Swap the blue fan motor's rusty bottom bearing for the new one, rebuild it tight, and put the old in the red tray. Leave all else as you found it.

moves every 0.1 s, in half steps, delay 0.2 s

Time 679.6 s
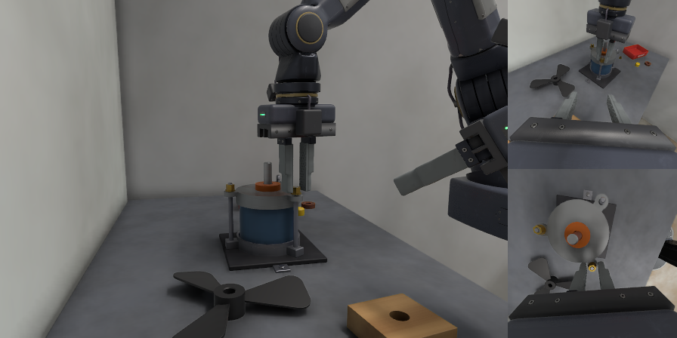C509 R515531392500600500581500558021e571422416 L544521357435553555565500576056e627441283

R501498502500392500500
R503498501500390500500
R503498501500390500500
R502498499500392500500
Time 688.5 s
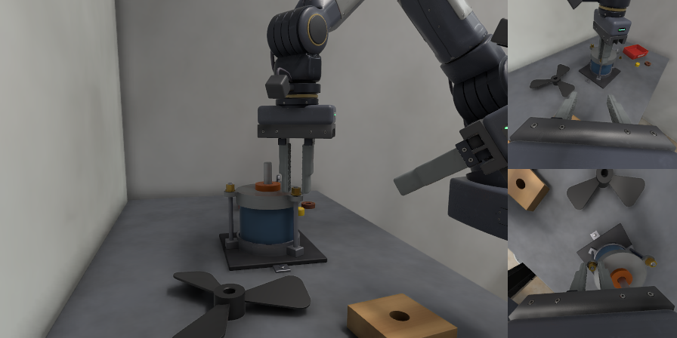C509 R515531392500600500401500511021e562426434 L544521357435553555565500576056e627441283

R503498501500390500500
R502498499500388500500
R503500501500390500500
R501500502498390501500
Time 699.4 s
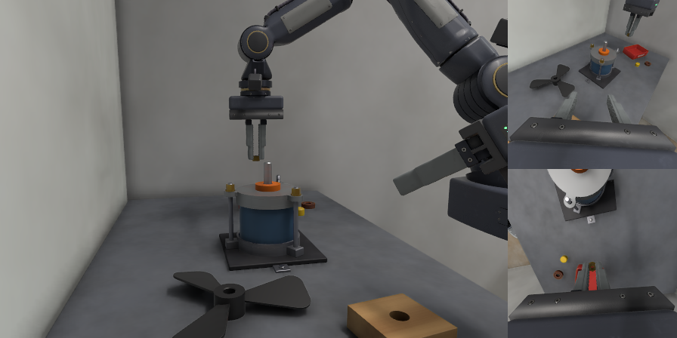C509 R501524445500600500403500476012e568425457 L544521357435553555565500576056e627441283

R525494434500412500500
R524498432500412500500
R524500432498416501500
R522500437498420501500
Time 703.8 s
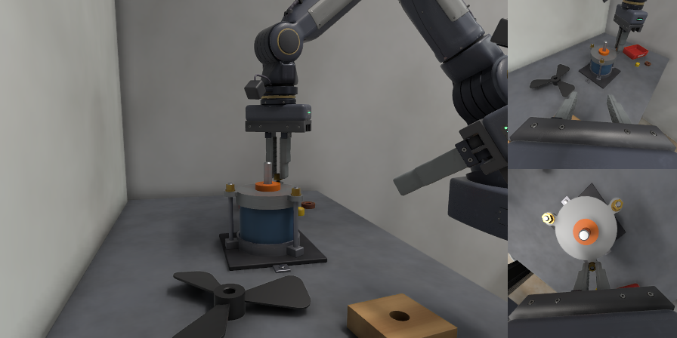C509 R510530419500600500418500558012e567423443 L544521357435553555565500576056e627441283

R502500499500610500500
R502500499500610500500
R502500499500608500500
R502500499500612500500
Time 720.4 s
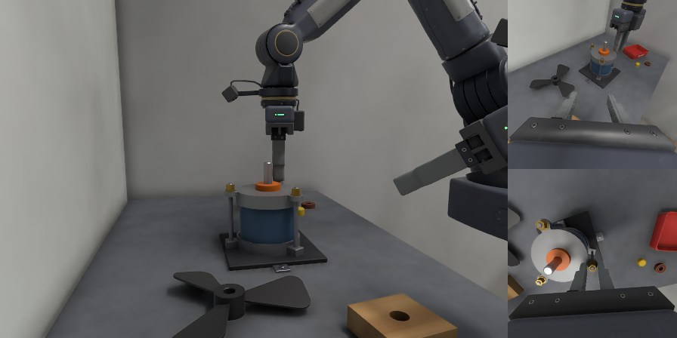C509 R510531419500600500482500598020e568422438 L544521357435553555565500576056e627441283

R501498502500388500500
R502498499500390500500
R502498499500392500500
R502500499500390500500
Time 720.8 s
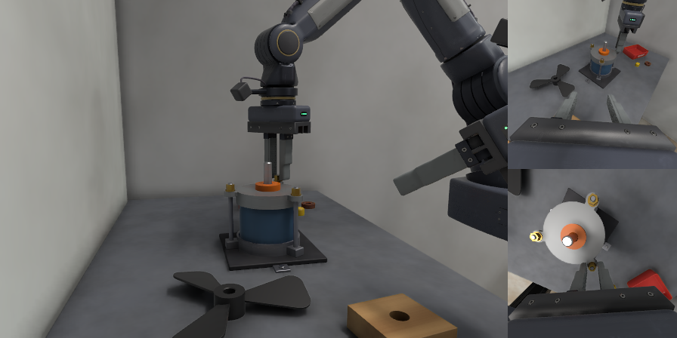C509 R510531419500600500414500552020e567423444 L544521357435553555565500576056e627441283

R503500501500388500500
R503498501500388500500
R502498499500392500500
R502498499500390500500
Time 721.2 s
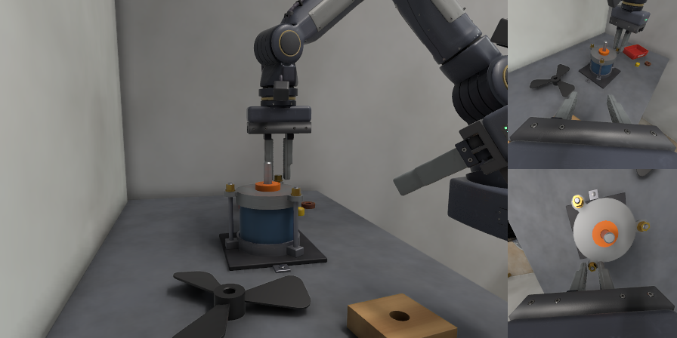C509 R510531419500600500404500472020e565425449 L544521357435553555565500576056e627441283

R503500501500390500500
R503498501498390501500
R502498499498390501500
R502498499500398500500
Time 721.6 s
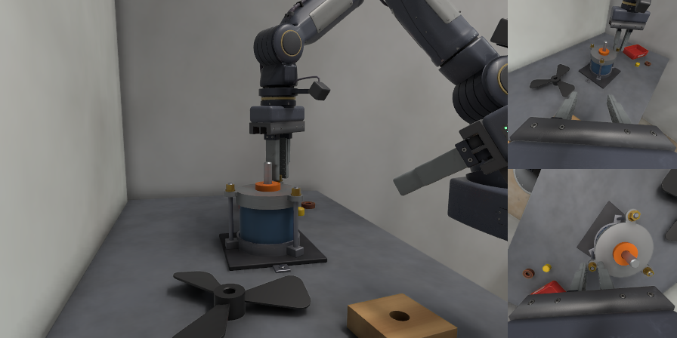C509 R510531419500600500457500410020e565427453 L544521357435553555565500576056e627441283

R503500501500438500500
hold
R502498499500498500500
hold
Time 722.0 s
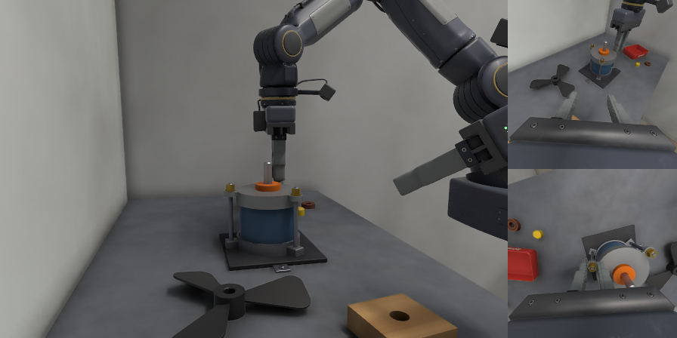C509 R510531419500600500505500400020e564428456 L544521357435553555565500576056e627441283

R500498500500500500480
R500498500500504500500
R503498501500510500500
R503498501501526502500
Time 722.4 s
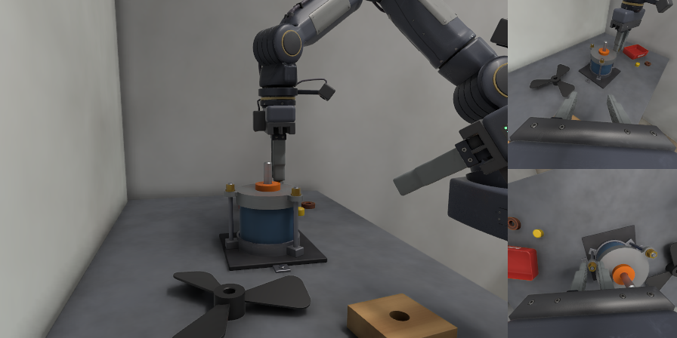C509 R510531419500600500504500400015e564428456 L544521357435553555565500576056e627441283

R503498501500546500500
R503498501500574500500
R503498501500596500500
R503498501500606500500
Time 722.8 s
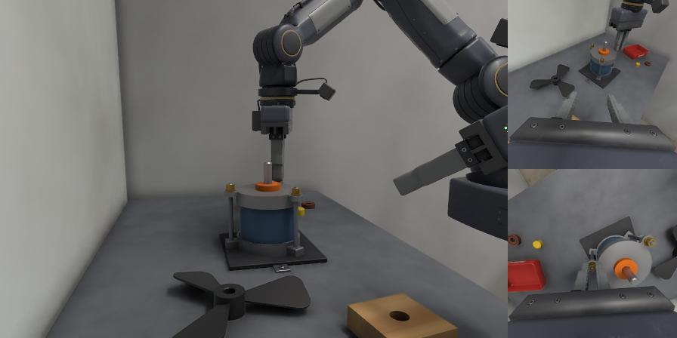C509 R510531419500600500469500405012e564427454 L544521357435553555565500576056e627441283

R502498499500610500500
R502498499500612500500
R502498499500608500500
R502498499500610500500
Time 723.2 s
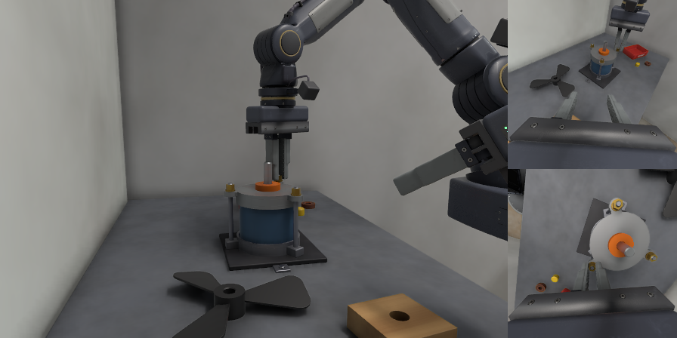C509 R510531419500600500409500458012e565425450 L544521357435553555565500576056e627441283

R502498499500608500500
R502498499500610500500
R502498499500610500500
R502498499500610500500
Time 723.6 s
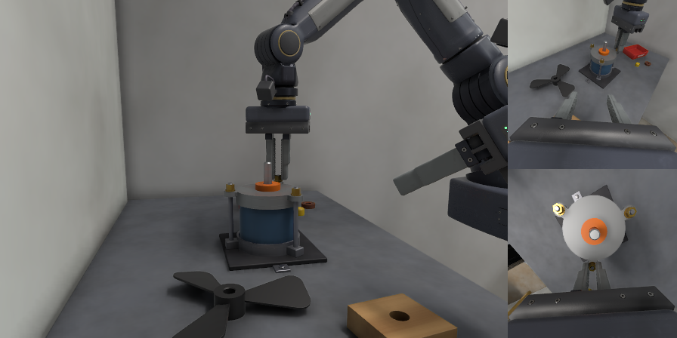C509 R510531419500600500408500540012e566424445 L544521357435553555565500576056e627441283

R502498499500612500500
R502498499500612500500
R502498499500612500500
R502498499500608500500
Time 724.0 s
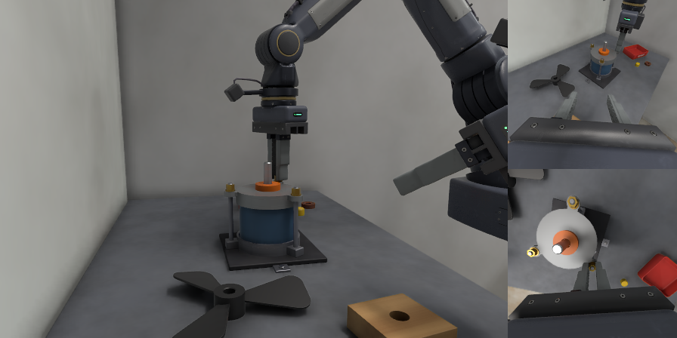C509 R510531419500600500469500595012e567422439 L544521357435553555565500576056e627441283

R502498499500610500500
R502498499500610500500
R501498502500608500500
R501498502500608500500
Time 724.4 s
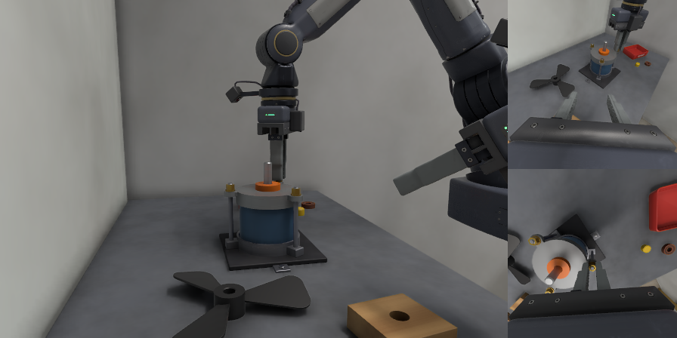C509 R510531419500600500549500587012e568421433 L544521357435553555565500576056e627441283

R503498501500610500500
R503498501500612500500e504502454
R503498501500610500500
R503498501500612500500
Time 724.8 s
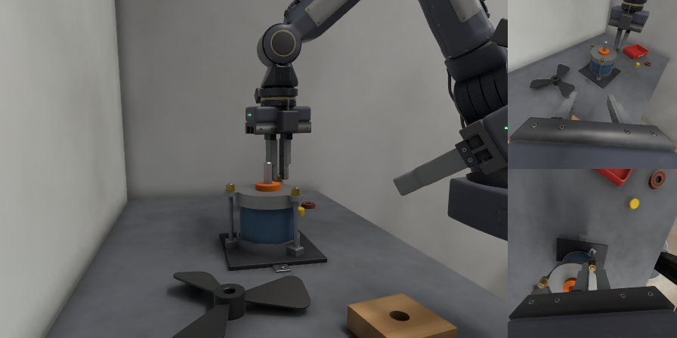C509 R510531419500600500597500523012e570421425 L544521357435553555565500576056e627441283

R503498501500600500500
R503498501500562500500
R503498501500522500500
hold
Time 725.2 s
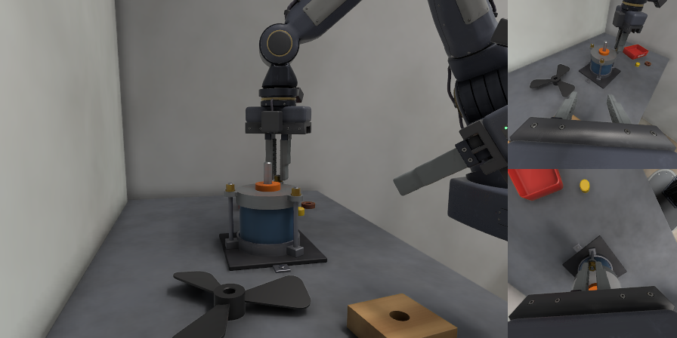C509 R510531419500600500589500455012e571422418 L544521357435553555565500576056e627441283

hold
R503498501500496500510
R503498501500490500508
R503498501500474500500
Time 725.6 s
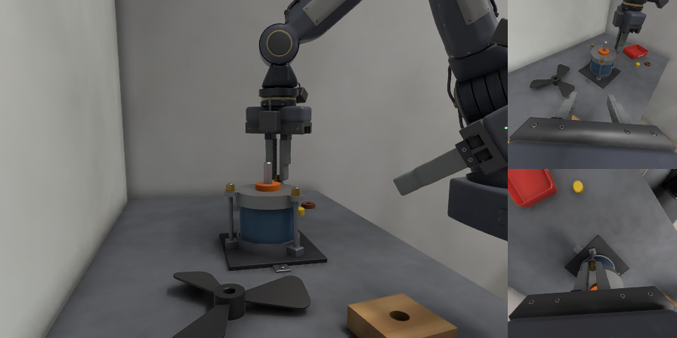C509 R510531419500600500589500454012e571422418 L544521357435553555565500576056e627441283

R503498501500452500500
R503498501500426500500
R502498499500402500500
R501498502500392500500
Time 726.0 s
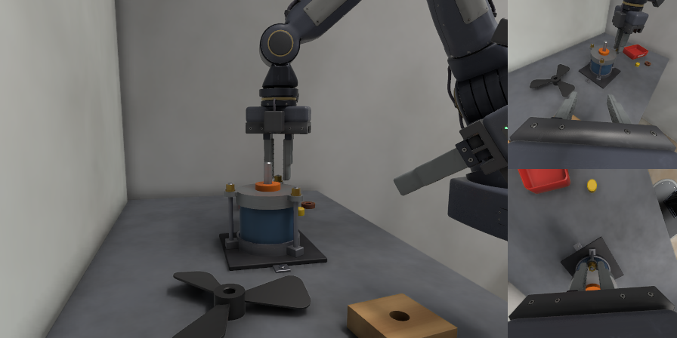C509 R510531419500600500599500489020e570421422 L544521357435553555565500576056e627441283

R501498502500392500500
R500500500500390500500
R502500499500390500500
R503498501500392500500
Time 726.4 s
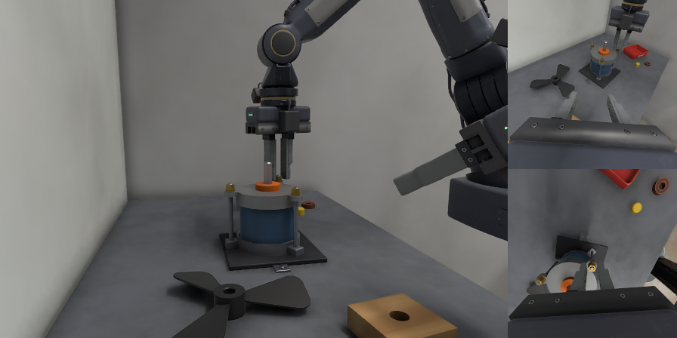C509 R510531419500600500575500566020e569421430 L544521357435553555565500576056e627441283

R503498501500392500500
R502498499500390500500
R502498499500392500500
R503498501500392500500
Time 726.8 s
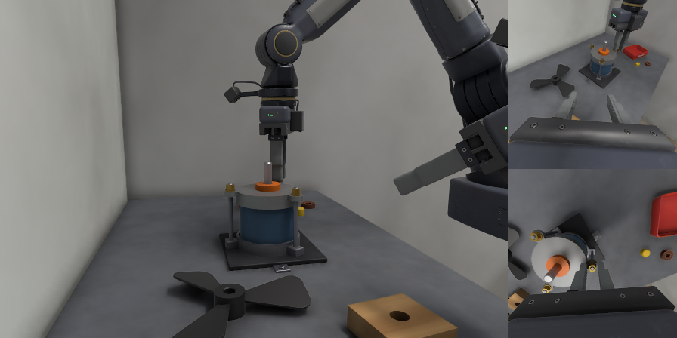C509 R510531419500600500501500600020e568422437 L544521357435553555565500576056e627441283

R503498501500388500500
R503500501500390500500
R500500500500390500500
R500498500500392500500
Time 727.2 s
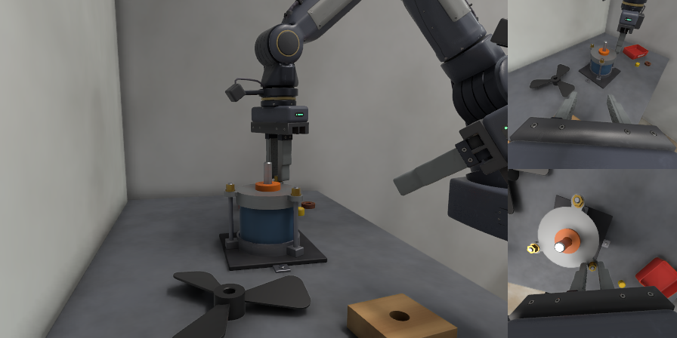C509 R510531419500600500427500568020e567423442 L544521357435553555565500576056e627441283

R503498501500390500500
R503498501500388500500
R502498499500388500500
R502498499498390501500
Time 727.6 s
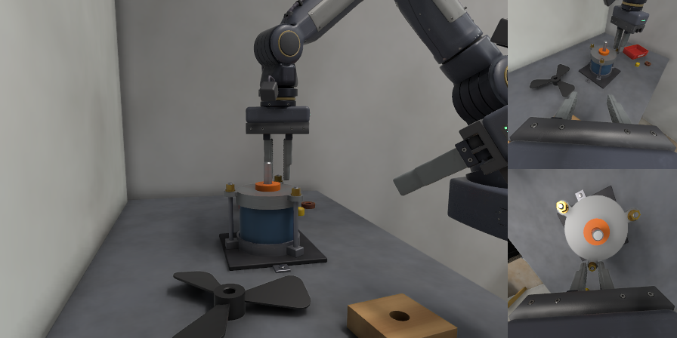C509 R510531419500600500400500492020e566425448 L544521357435553555565500576056e627441283

R503500501498392501500
R503500501500390500500
R502498499500390500500
R502498499500390500500
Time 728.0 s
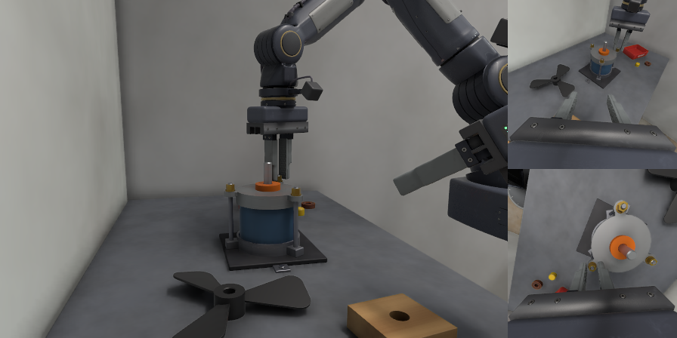C509 R510531419500600500439500421020e565427452 L544521357435553555565500576056e627441283

R503498501500396500500
R503498501500436500500
R500498500498476501500
hold
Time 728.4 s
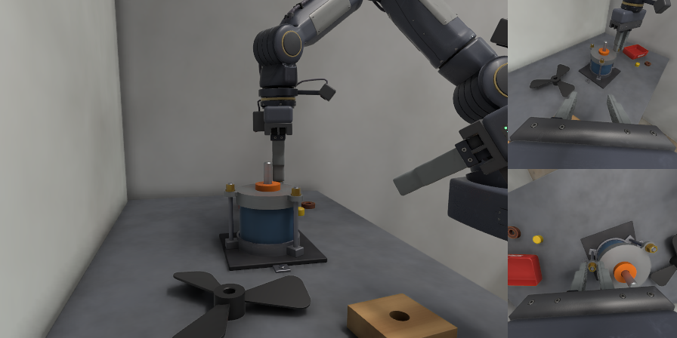C509 R510531419500600500503500400020e564428456 L544521357435553555565500576056e627441283

hold
R503498501501504502480
R503498501501510502500
R503498501500526500500
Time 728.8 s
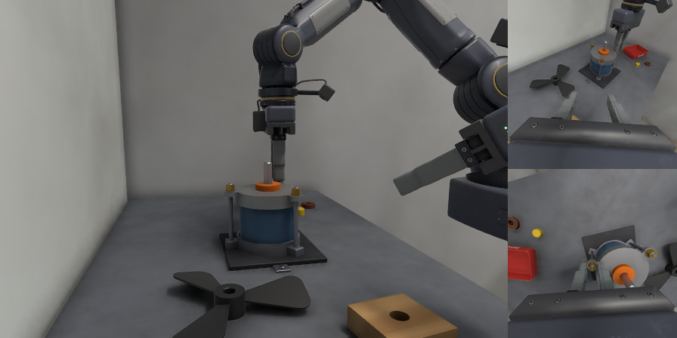C509 R510531419500600500504500400020e564428456 L544521357435553555565500576056e627441283

R503500501500546500500
R503500501500574500500
R503500501500600500500
R503500501500608500500
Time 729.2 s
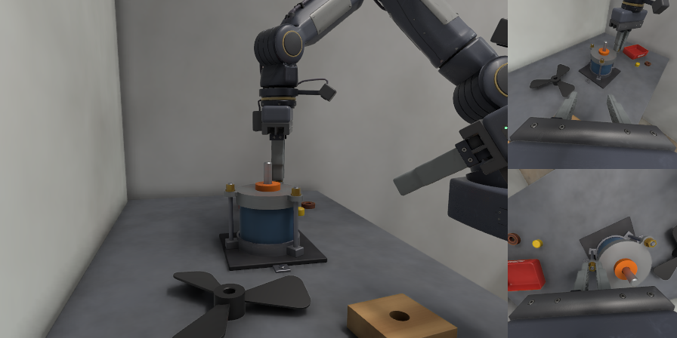C509 R510531419500600500469500405013e564427454 L544521357435553555565500576056e627441283

R502500499500608500500
R502500499500612500500
R502500499500610500500
R502500499500610500500
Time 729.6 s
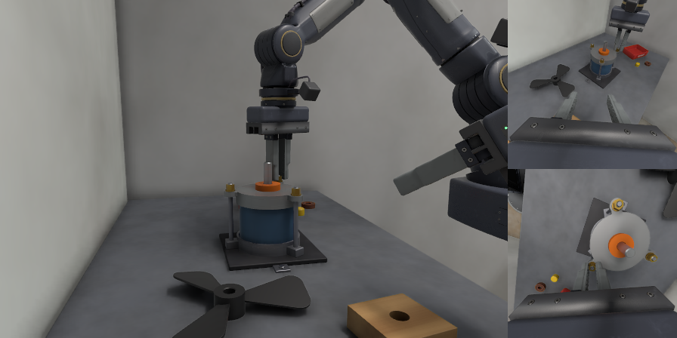C509 R510531419500600500409500458013e565425450 L544521357435553555565500576056e627441283

R502500499500610500500
R502500499500608500500
R502500499500612500500
R502500499500610500500
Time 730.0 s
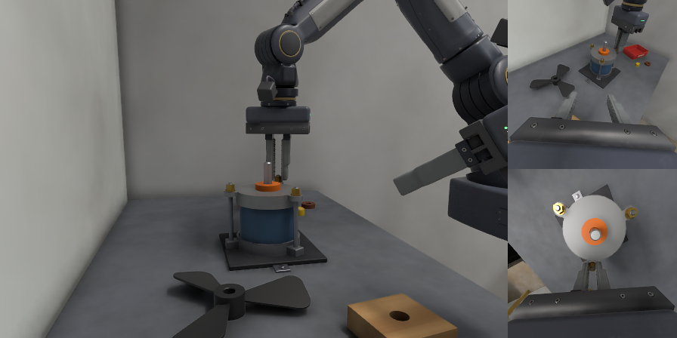C509 R510531419500600501408500540013e566424445 L544521357435553555565500576056e627441283

R502500499500608500500
R502500499500608500500
R502500499500612500500
R502500499500610500500
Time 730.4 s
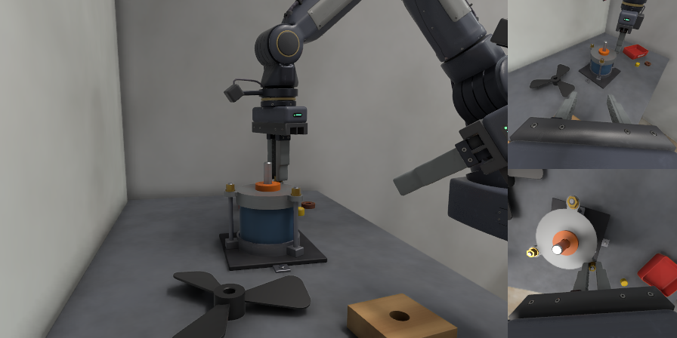C509 R510531419500600501468500595013e567422439 L544521357435553555565500576056e627441283

R503500501500612500500
R503500501500608500500
R503500501500610500500
R503500501500610500500
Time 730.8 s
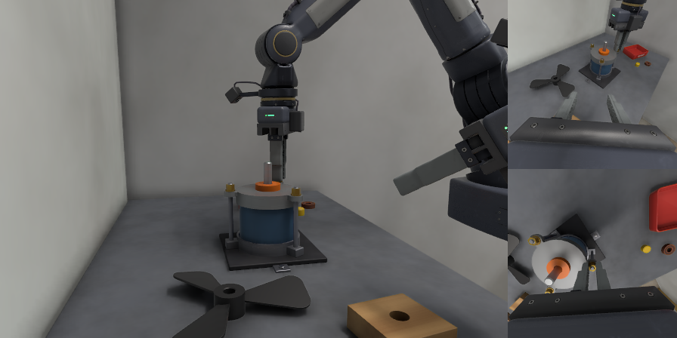C509 R510531419501600500549499587013e568422433 L544521357435553555565500576056e627441283

R503500501500612500500
R503500501500610500500
R503500501500610500500
R503500501500610500500
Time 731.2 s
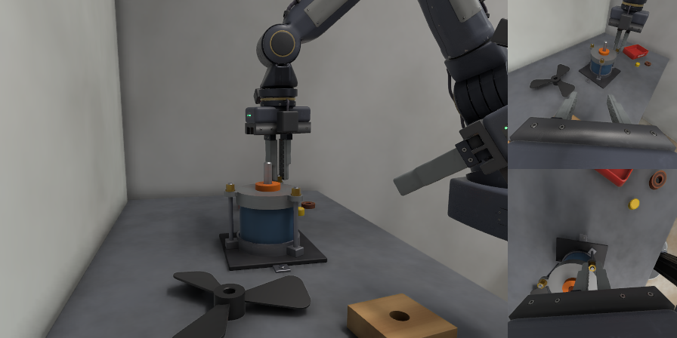C509 R510531419500600500597500522013e569421426 L544521357435553555565500576056e627441283

R503500501500602500500
R503500501500564500500
R503500501500522500500
hold
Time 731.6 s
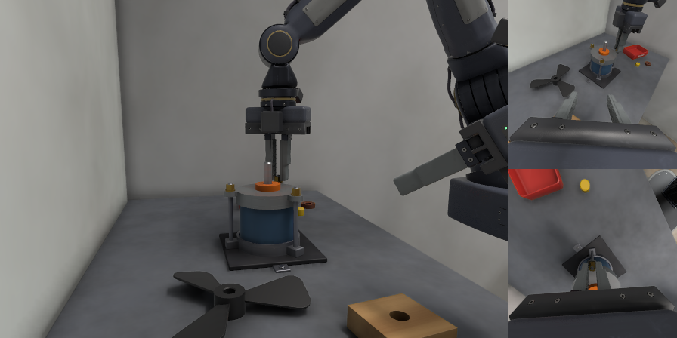C509 R510531419500600499589500455013e570422419 L544521357435553555565500576056e627441283

hold
R503500501500496500510
R503500501502492499508
R503500501502474499500
R502498499500454500500
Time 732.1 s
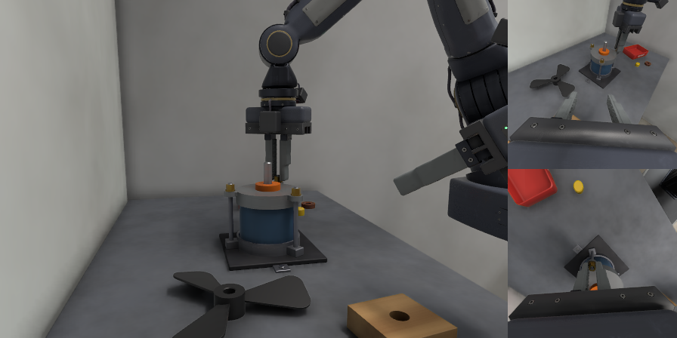C509 R510531419500600500590500456013e570422419 L544521357435553555565500576056e627441283

R500498500498426501500
R501498502500402500500
R501498502500392500500
R500498500500390500500
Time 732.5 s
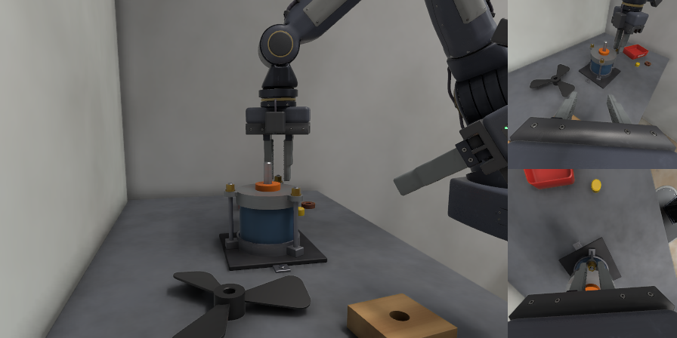C509 R510531419500600500600500498021e569421425 L544521357435553555565500576056e627441283

R503498501500390500500
R503498501498392501500
R503498501498390501500
R502498499500390500500
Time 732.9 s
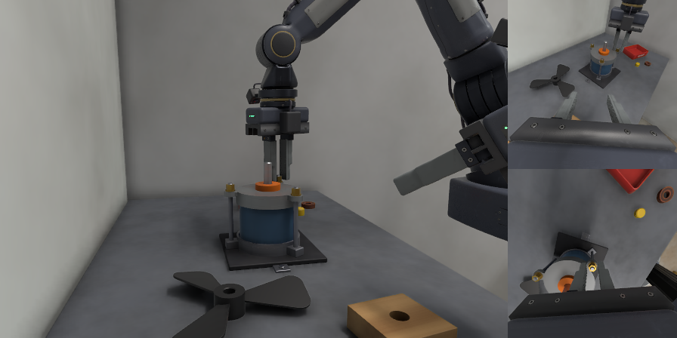C509 R510531419500600500568499573021e568421433 L544521357435553555565500576056e627441283

R502498499500390500500
R501500502500390500500
R503500501500388500500
R502498499500388500500
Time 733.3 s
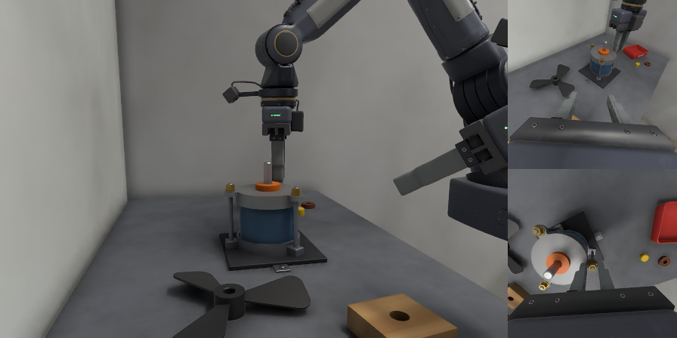C509 R510531419500600500493500600021e567422439 L544521357435553555565500576056e627441283

R502498499500390500500
R501498502500390500500
R501498502500390500500
R503498501500390500500
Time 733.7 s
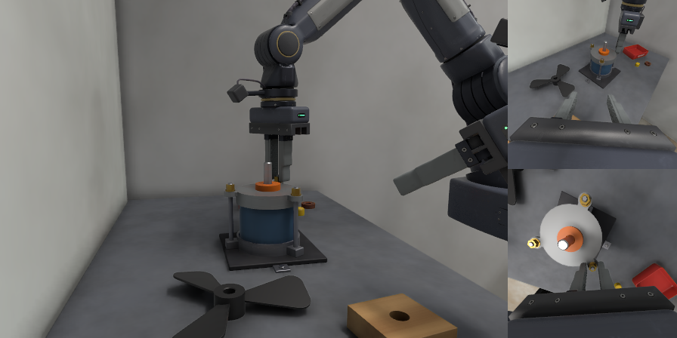C509 R510531419500600500421500561021e566424444 L544521357435553555565500576056e627441283

R502500499498388501500
R502500499498390501500
R503498501500390500500
R503498501501392502500
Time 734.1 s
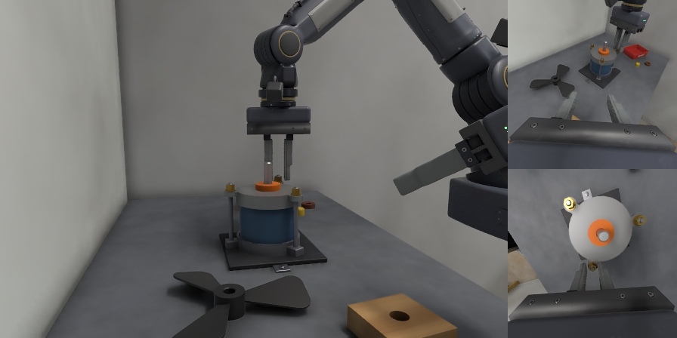C509 R510531419500600500402500481021e565425449 L544521357435553555565500576056e627441283

R502498499501390502500
R502498499500390500500
R502500499500392500500
R503500501500396500500
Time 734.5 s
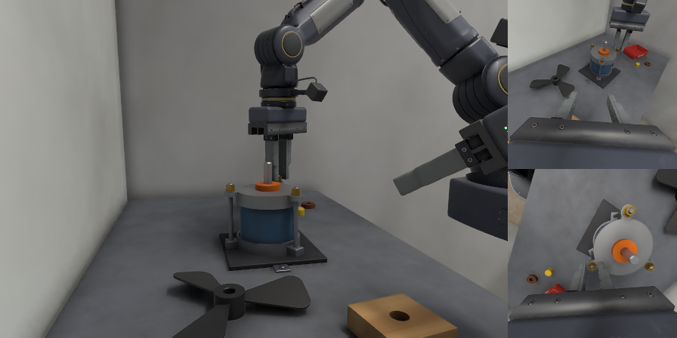C509 R510531419500600500447500415021e564427454 L544521357435553555565500576056e627441283

R503498501500436500500
R502498499500476500500
hold
hold
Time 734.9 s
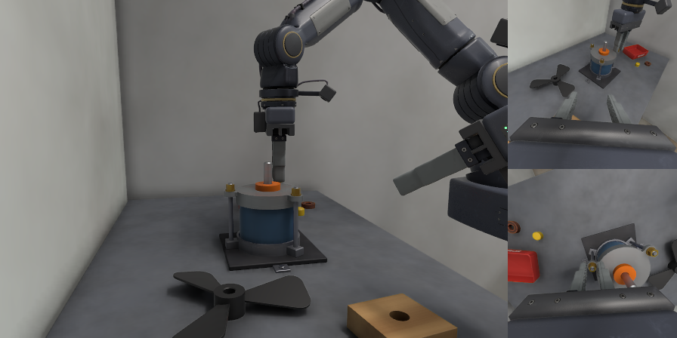C509 R510531419500600500505500400021e563429456 L544521357435553555565500576056e627441283

R501498502500504500479
R501498502500510500500
R503498501498526501500
R502498499498546501500
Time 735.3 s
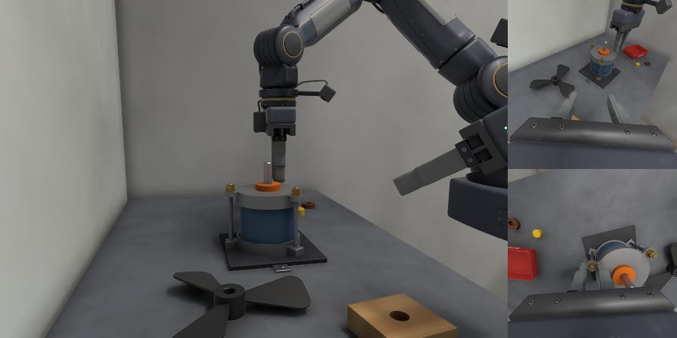C509 R510531419500600500503500400021e563429456 L544521357435553555565500576056e627441283

R502498499500570500500
R503498501500590500500
R503498501500600500500
R503498501500598500500
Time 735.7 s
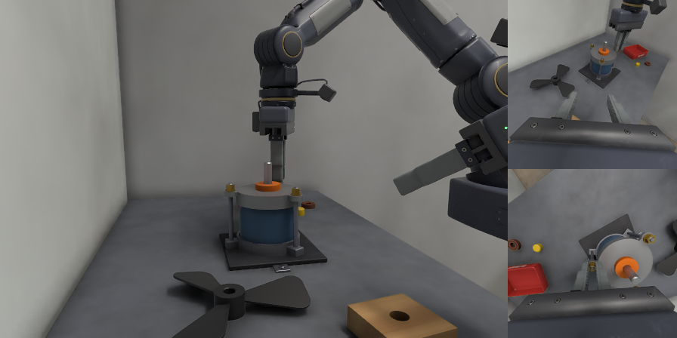C509 R510531419500600500462499408013e564427454 L544521357435553555565500576056e627441283

R502498499500600500500
R502498499500600500500
R502498499500602500500
R502498499500598500500
